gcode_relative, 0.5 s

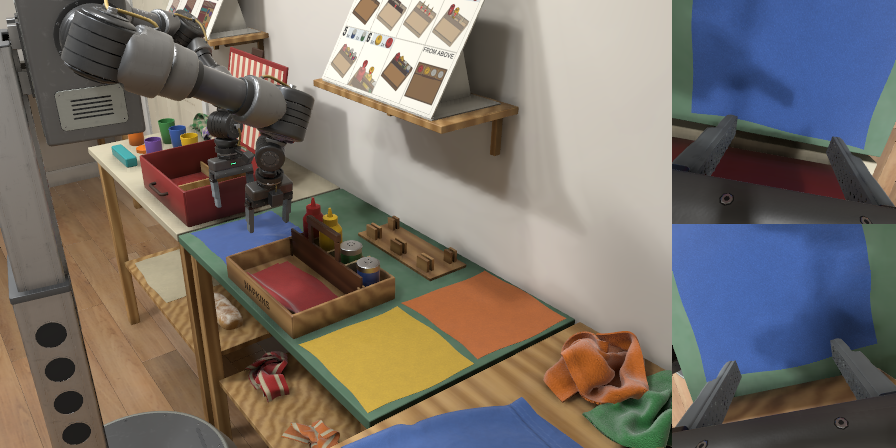R 432 66 82, -3 20 -98, 99 14 0, 90. L 401 258 81, 0 -9 -100, -99 -14 1, 90. Base. Camera -45 -1450 842, 36 82 -44, 91 -42 -3

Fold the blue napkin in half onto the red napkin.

T1 G91 G1 X0.5 Y0.0 Z-10.3
T2 G91 G1 X0.4 Y-1.2 Z-10.5
